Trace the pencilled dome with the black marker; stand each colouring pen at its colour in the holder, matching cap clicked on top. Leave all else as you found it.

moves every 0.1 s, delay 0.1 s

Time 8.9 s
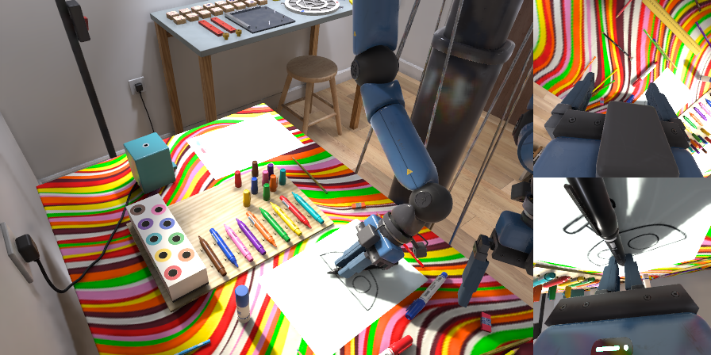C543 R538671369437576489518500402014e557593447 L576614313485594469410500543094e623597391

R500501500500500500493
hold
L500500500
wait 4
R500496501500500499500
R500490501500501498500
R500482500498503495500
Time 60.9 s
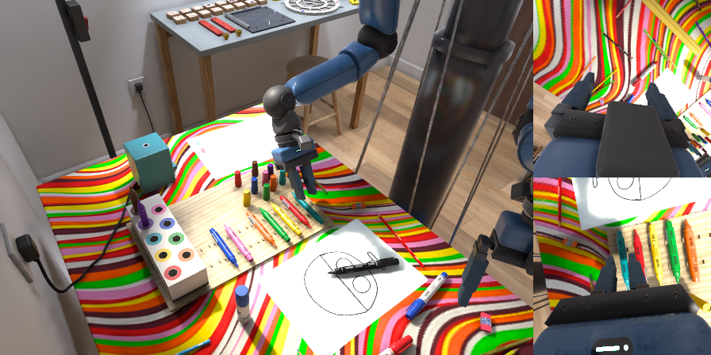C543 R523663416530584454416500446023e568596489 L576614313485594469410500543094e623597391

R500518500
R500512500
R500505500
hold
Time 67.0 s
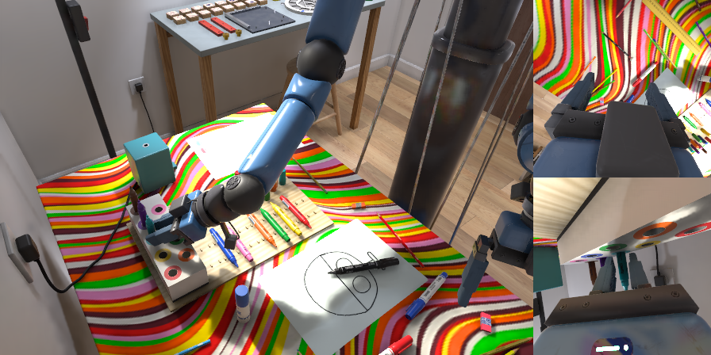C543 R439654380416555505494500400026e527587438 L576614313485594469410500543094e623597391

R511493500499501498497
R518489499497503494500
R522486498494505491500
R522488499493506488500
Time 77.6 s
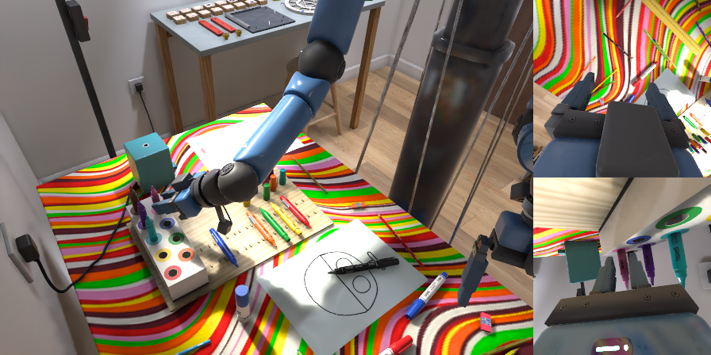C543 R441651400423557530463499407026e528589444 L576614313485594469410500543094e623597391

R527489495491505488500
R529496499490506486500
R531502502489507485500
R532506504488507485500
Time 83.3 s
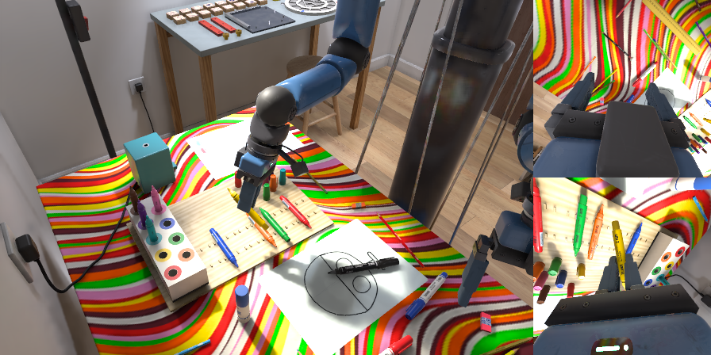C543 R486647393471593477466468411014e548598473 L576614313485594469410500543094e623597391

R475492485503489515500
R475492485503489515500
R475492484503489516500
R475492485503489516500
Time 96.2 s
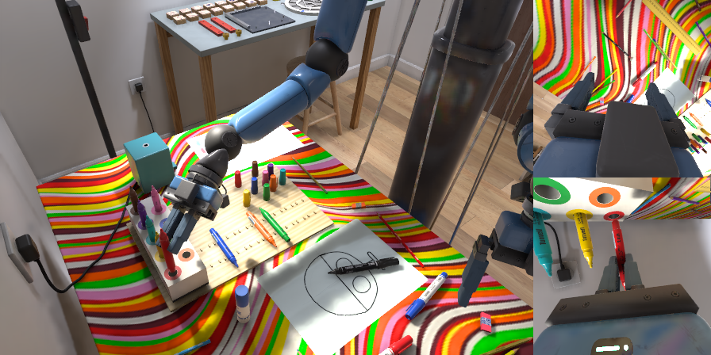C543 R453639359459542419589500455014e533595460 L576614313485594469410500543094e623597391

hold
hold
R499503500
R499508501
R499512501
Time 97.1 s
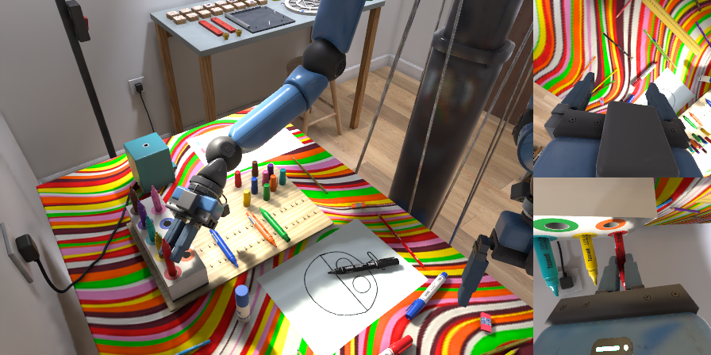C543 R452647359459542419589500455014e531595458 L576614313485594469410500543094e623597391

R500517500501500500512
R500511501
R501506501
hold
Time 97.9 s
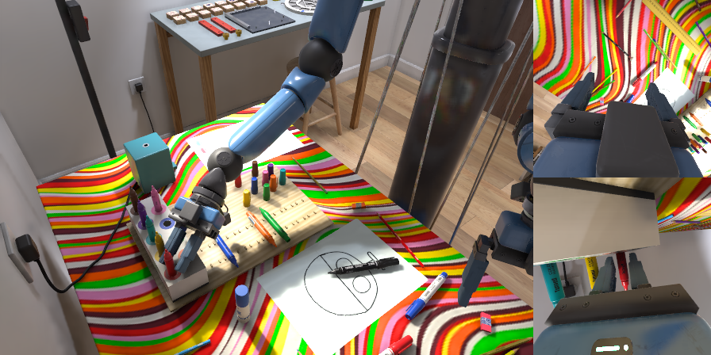C543 R452653359459543419589501455026e529593456 L576614313485594469410500543094e623597391

R502497505501500500500
R505494510503499500497
R509492516506496500500
R510489520510495500500
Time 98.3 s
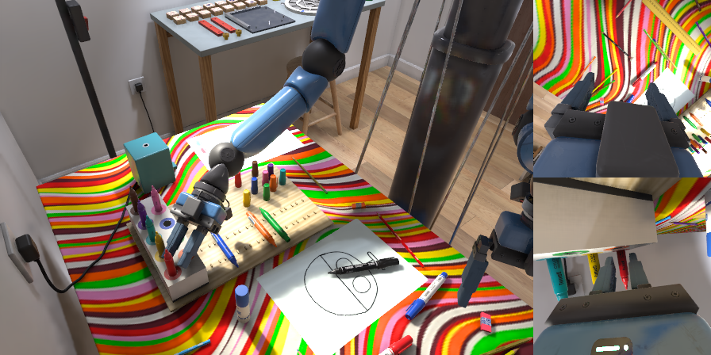C543 R454652362460545420590502456026e531595458 L576614313485594469410500543094e623597391

R511491520514494501500
R511494518517493501500
R512499515517493501500
R514503513517493501500
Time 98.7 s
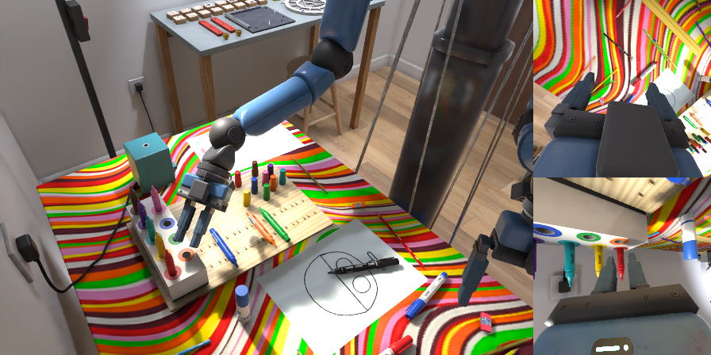C543 R459648370467562429594511466023e537597464 L576614314485594469410500543094e623597391

R515505512518492501500
R515504511518492501500
R515504510517492501500
R515504510517492501500
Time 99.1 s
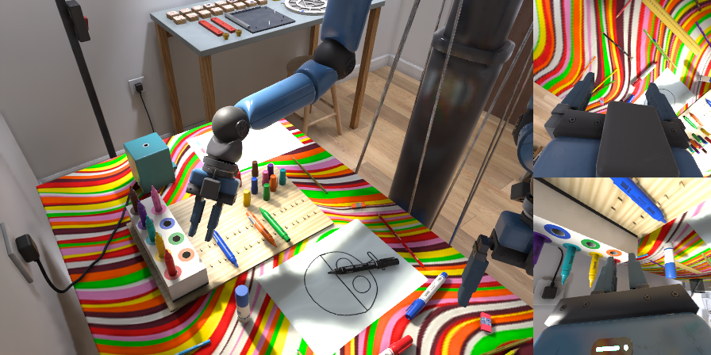C543 R466650376473579444596520482023e538597464 L576614313485594469410500543094e623597391

R515504511517492501500
R516504511517493501500
R516504511517493501500
R515504510517492501500
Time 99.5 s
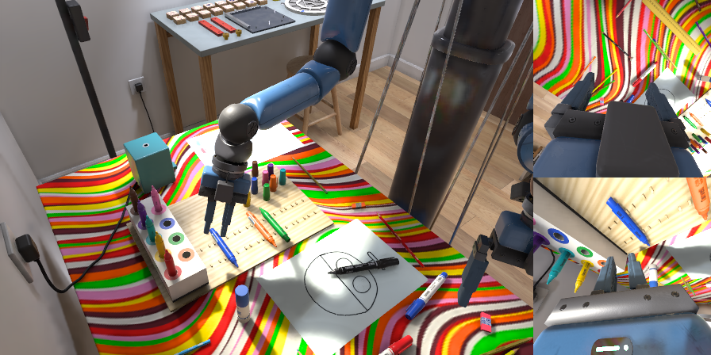C543 R472652380477590464597524499023e538597462 L576614313485594469410500543094e623597391

R515504510517492501500
R515504511518493501500
R515504511518493501500
R515503510517492500500
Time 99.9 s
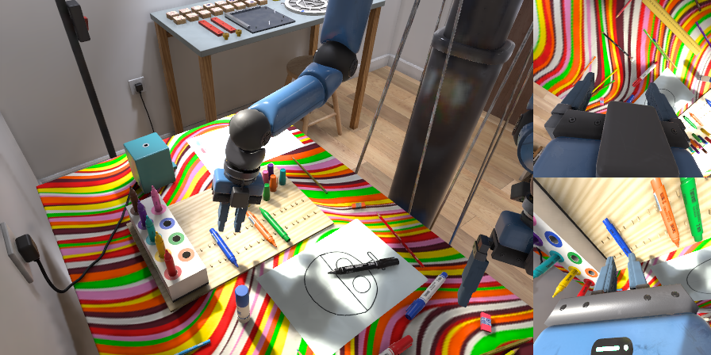C543 R479654385479597486596524516023e538596459 L576614313485594469410500543094e623597391

R515503510517492500500
R515503510517493501500
R515504510517493501500
R515503510517492501500
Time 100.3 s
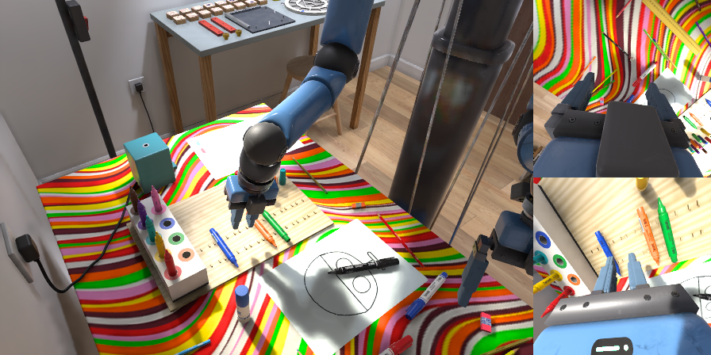C543 R486656389478597509593518533023e538595454 L576614313485594469410500543094e623597391

R515503510517493501500
R515504510517493501500
R514506509517492501500
R513508509517493501500
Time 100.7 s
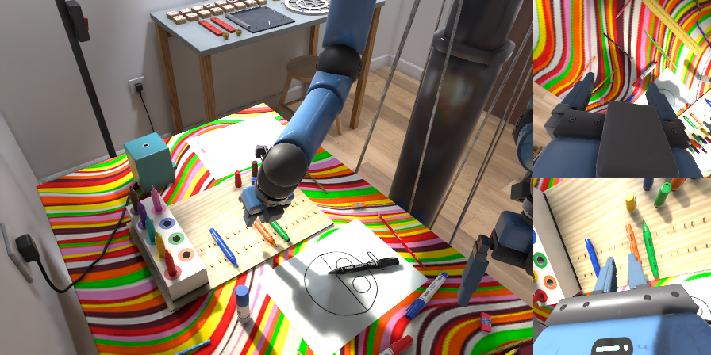C543 R492658394474591532588509547023e538593449 L576614313485594469410500543094e623597391

R510508506513495501500
R507508504509496500500
R503505502505498500500
hold
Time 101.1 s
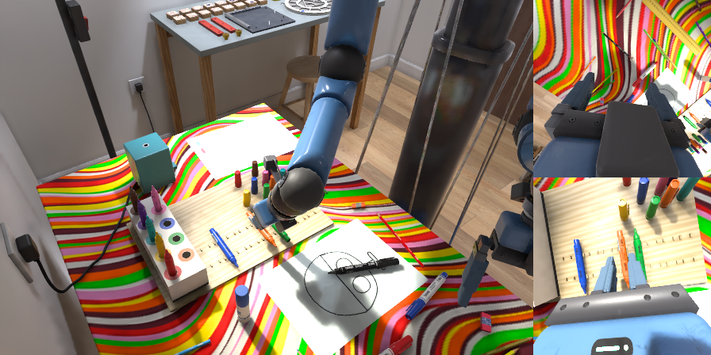C543 R496661396470584545584501554023e539591443 L576614313485594469410500543094e623597391

hold
hold
R500507501
R500515500
R500518500
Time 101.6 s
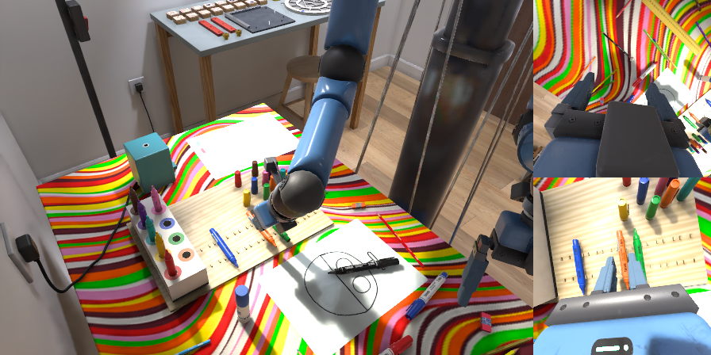C543 R496662396470584546584500554023e539591442 L576614313485594469410500543094e623597391

R500517500
R500512500
R500505500
hold
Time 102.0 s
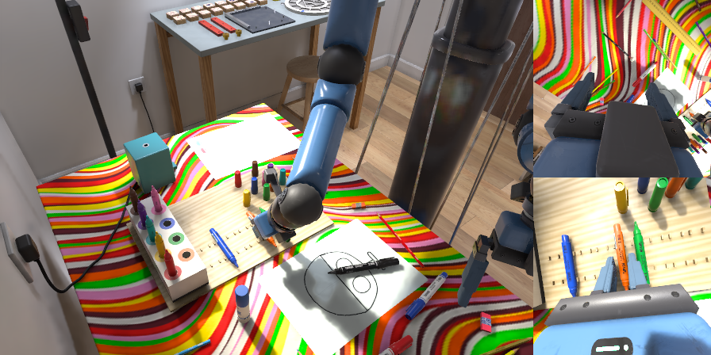C543 R496670396470584546584500554023e538590439 L576614313485594469410500543094e623597391

R501500500
R500500500500500500477
R500500500
hold
hold
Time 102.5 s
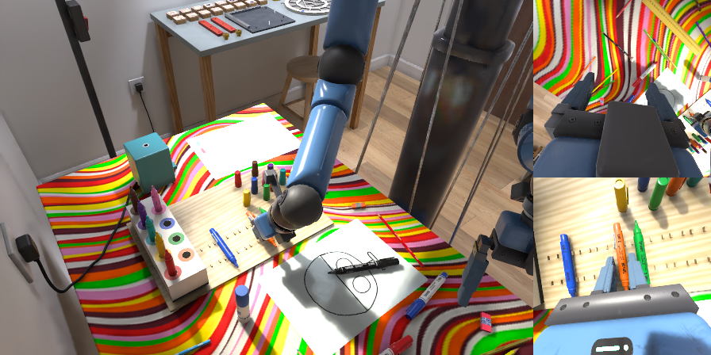C543 R496670396470584546584500554021e538590439 L576614313485594469410500543094e623597391

hold
hold
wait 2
R500495500499500499500
R500490499497500499500
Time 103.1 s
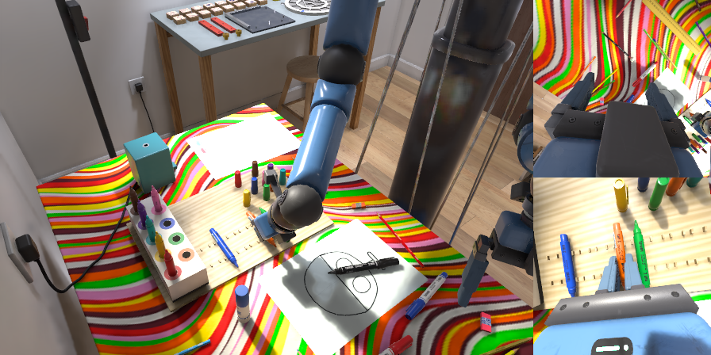C543 R496670396470584546584500554014e538590439 L576614313485594469410500543094e623597391

R497484498494501498500
R493479498491502496500
R488477496487503495500
R485478494485504494500
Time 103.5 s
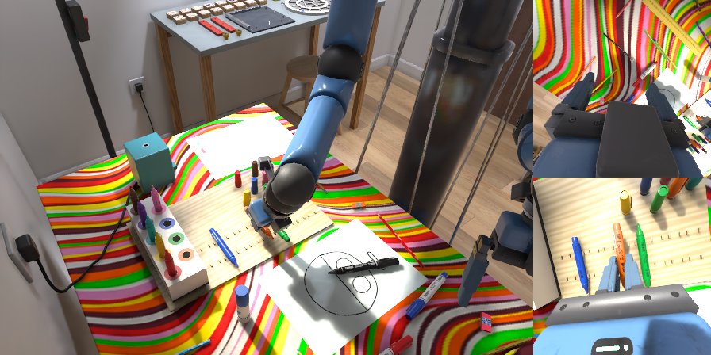C543 R495663395474589538585502553014e538592445 L576614313485594469410500543094e623597391

R484479493484504493500
R483479493483504493500
R483481493483504494500
R482482492483504494500
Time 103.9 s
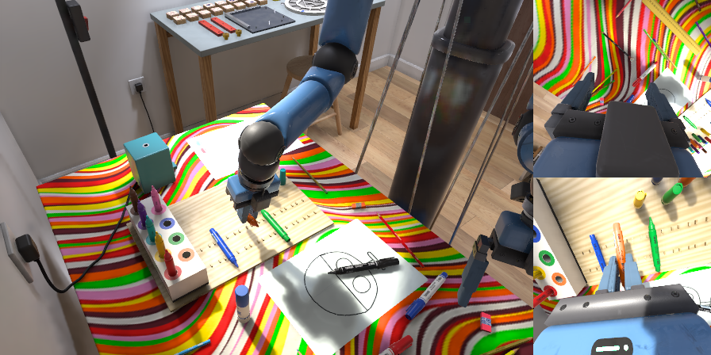C543 R487653392486598513589506546014e537594452 L576614313485594469410500543094e623597391

R481485491483504493500
R479488491483504493500
R477489490483504494500
R477490489483504494500
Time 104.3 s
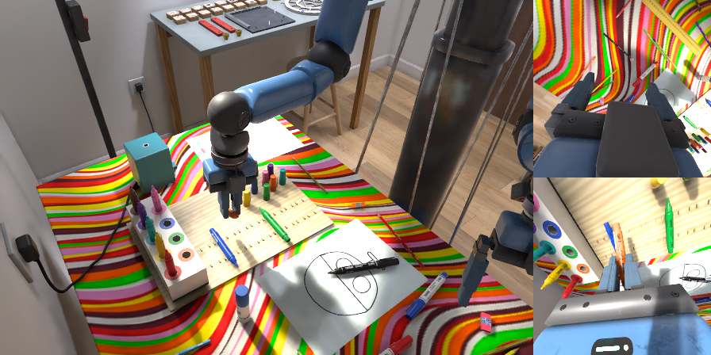C543 R479647389495599491592508539014e533594455 L576614313485594469410500543094e623597391

R477490489482504493500
R477490489482504493500
R477490490483504494500
R478490490483504494500
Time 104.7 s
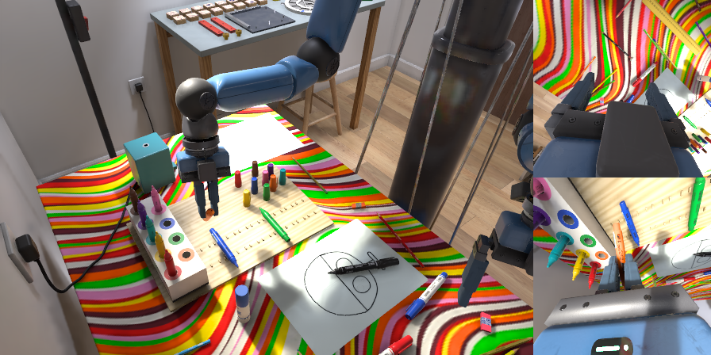C543 R468642384505592461595508530014e527593457 L576614313485594469410500543094e623597391

R478490489483503493500
R479490489483503493500
R484493487483504494500
R491497485483505494500
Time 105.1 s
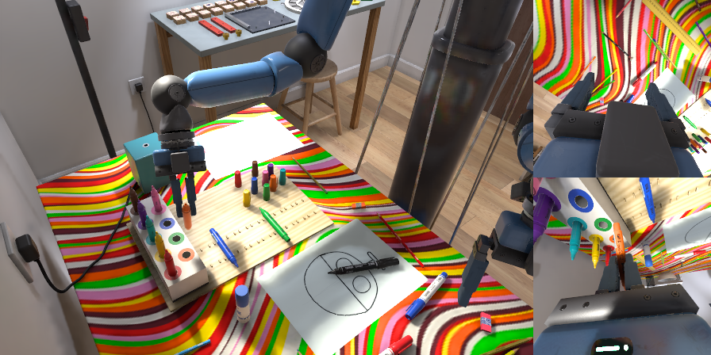C543 R458638379511578439597505524014e520591457 L576614313485594469410500543094e623597391

R498500484483504494500
R502502484483504494500
R503502487487503495500
R503501491492502497500
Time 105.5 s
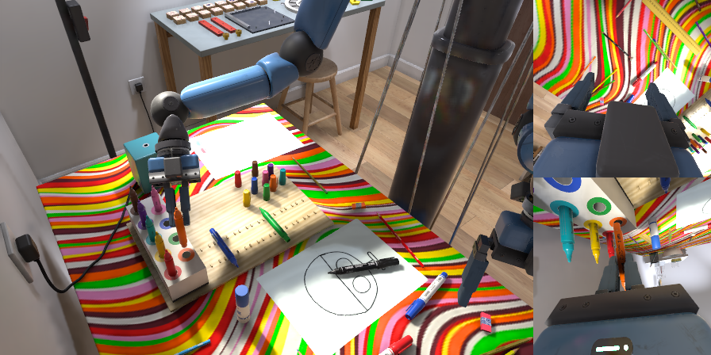C543 R457638372513561422598502517014e518591458 L576614313485594469410500543094e623597391

R501500496496501498500
R501501499
hold
hold
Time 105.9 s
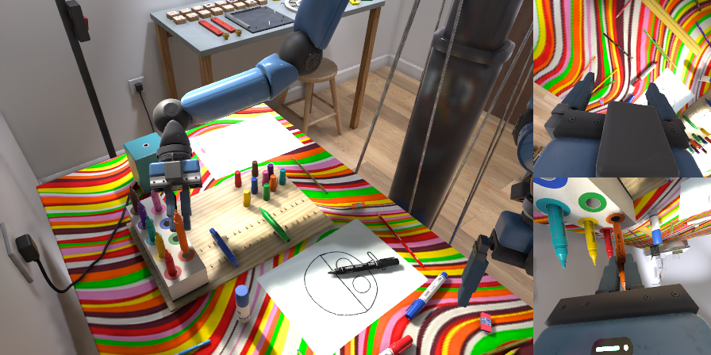C543 R458639370513554417599500515014e518590457 L576614313485594469410500543094e623597391

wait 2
R500503500
R500508500500500501500
R500512500
R500514500
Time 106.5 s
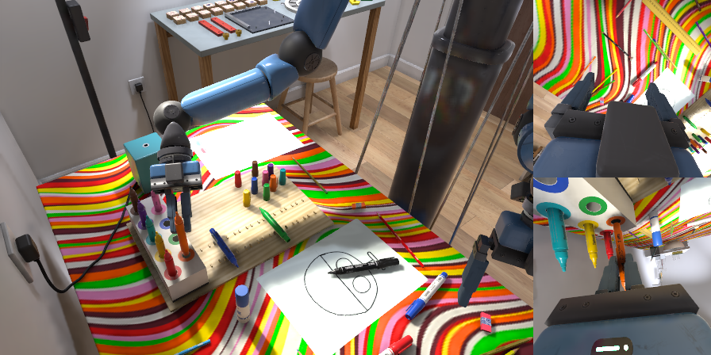C543 R458641370513555417599500516014e518590457 L576614313485594469410500543094e623597391

R500517500
R500518500
R500518500
R500517500500500500512
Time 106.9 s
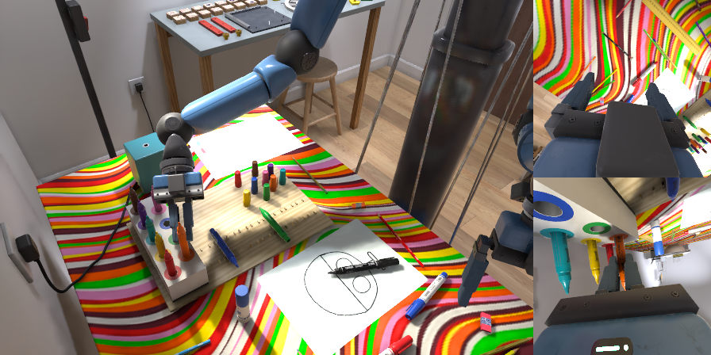C543 R458648370513554417599500516014e515589456 L576614313485594469410500543094e623597391

R500511501
R500505501
R500502500
hold
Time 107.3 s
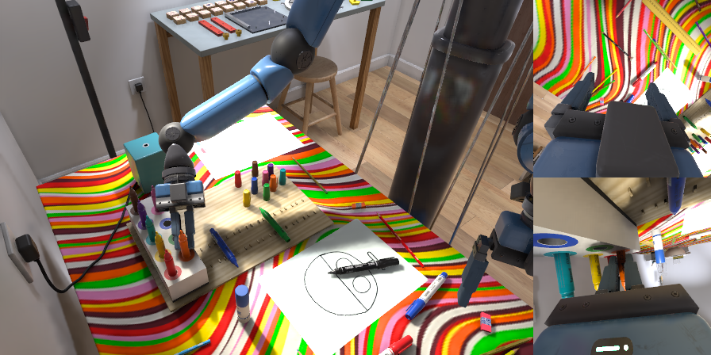C543 R457653370513554417599500516014e513588455 L576614313485594469410500543094e623597391

hold
hold
hold
hold
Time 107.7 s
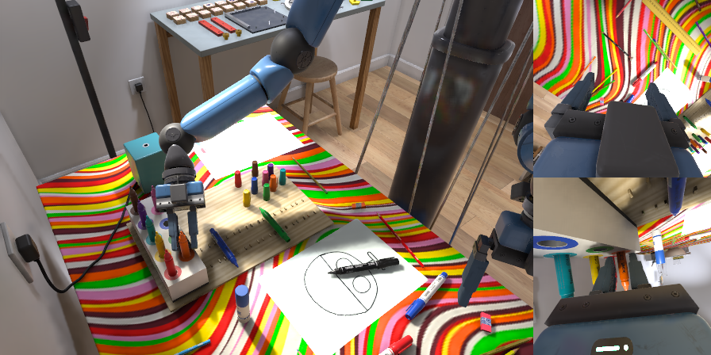C543 R458653370513554417599500516026e513588455 L576614313485594469410500543094e623597391

R499496506501500500500
R498492512503499501497
R497488519507498503500
R497485523510497504500
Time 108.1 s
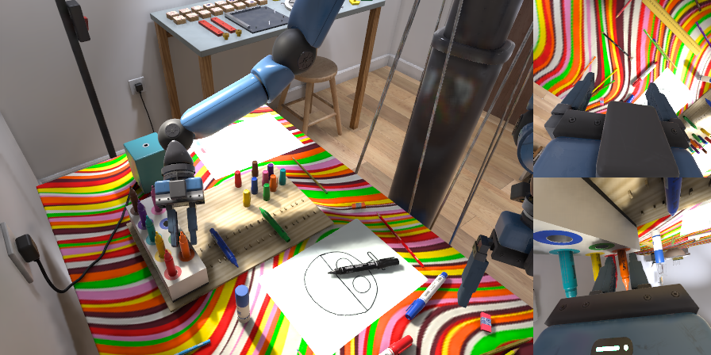C543 R457652371513556418599501516026e514589456 L576614313485594469410500543094e623597391

R500489520513496505500
R504497513516495506500
R508503506517495506500
R509506503517495506500
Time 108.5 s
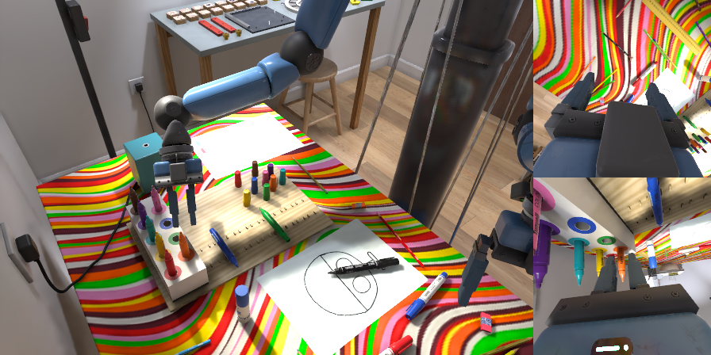C543 R457648381512572432597505522023e519591459 L576614314485594469410500543094e623597391

R510508501517495507500
R510507501517495507500
R510507502517495506500
R510507502517495506500
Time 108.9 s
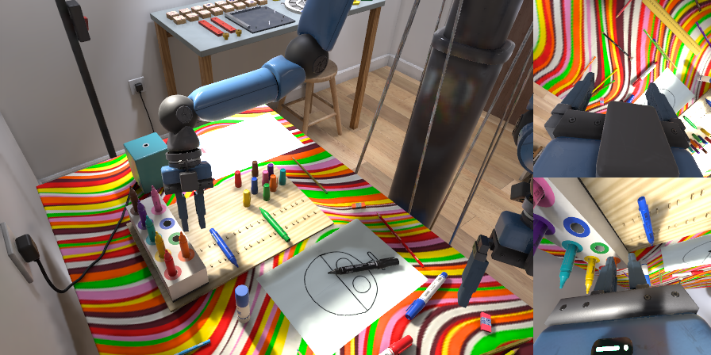C543 R461651382508588454595507531023e521591455 L576614313485594469410500543094e623597391

R511507501517494507500
R511507501517494507500
R510507501517495506500
R510506501517495506500
